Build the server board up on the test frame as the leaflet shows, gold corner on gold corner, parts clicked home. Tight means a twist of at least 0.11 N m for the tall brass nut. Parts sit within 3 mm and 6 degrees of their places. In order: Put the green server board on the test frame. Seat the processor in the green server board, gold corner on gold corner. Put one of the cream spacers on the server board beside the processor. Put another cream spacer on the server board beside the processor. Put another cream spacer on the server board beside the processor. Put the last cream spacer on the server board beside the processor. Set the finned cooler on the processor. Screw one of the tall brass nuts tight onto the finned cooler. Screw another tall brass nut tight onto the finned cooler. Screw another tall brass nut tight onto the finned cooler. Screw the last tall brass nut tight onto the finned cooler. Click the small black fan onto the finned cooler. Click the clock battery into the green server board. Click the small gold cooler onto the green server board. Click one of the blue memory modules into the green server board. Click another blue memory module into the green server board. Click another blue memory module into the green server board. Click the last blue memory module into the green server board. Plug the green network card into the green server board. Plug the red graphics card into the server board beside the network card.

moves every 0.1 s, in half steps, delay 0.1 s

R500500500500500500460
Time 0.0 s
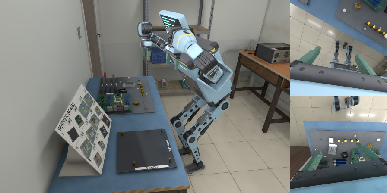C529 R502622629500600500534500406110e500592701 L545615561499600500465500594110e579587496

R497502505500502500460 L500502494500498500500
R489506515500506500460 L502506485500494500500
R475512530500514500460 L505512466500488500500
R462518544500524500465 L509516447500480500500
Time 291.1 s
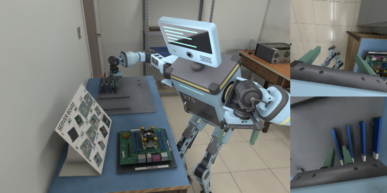C529 R441680617500600500400500490010e512625646 L589635399500600500400500507110e659613398

hold
hold
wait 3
R500496500
R500492500
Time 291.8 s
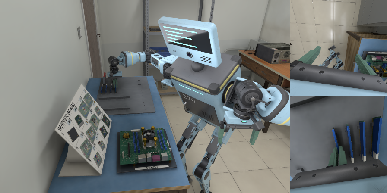C529 R441680617500600500400500490005e512625646 L589635399500600500400500507110e659613398

R500490500
R500486500
R500480500
R502472496
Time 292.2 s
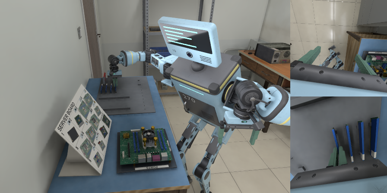C529 R441677617500600500400500490005e512625646 L589635399500600500400500507110e659613398

R506464476e496504498
R512462453e488508495
R519468425
R526476405
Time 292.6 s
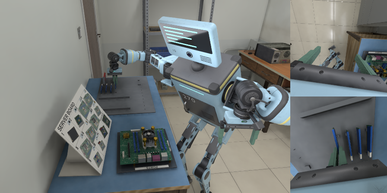C529 R443669608500600500400500490005e509626645 L589635400500600500400500507110e659613398

R530482394
R531486393
R531492393e451502471
R530494391e446504465
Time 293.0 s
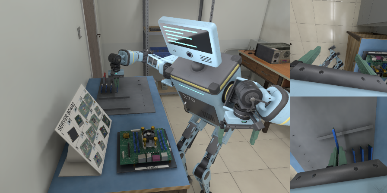C529 R450666584500600500400500490005e500625640 L589635400500600500400500507110e659613398

R530494391e439502458
R530496391e435502450
R528496393
R530498394
